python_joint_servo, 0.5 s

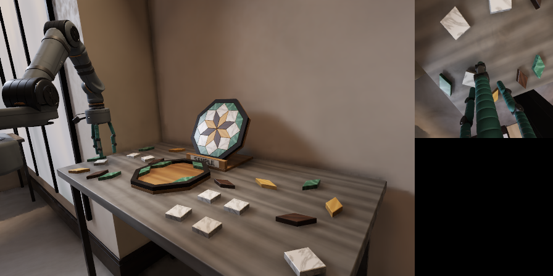R joints 4 -46 37 110 -11 39 13, 480 228 64, 0 -1 -100, 34 -94 1, 71. Torso joints 768. Base. Camera 76 -834 317, 70 68 -21, 69 -72 -6
arm.servo_j([0.067, -0.808, 0.638, 1.925, -0.183, 0.674, 0.227])
arm.gripper.move(0.071)
torso.move(0.768)
base.move(0.000, 0.000, 0.000)

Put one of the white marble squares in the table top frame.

arm.servo_j([-0.026, -0.790, 0.720, 1.829, -0.183, 0.687, 0.342])
